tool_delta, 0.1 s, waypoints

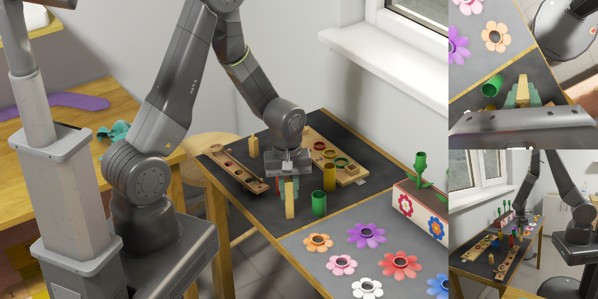R 64 1151 1481, 0 100 0, -100 0 -3, 20. Base. Camera 1966, -5 56 83, 100 9 0

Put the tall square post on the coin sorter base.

R499500482500500500490 B500500500
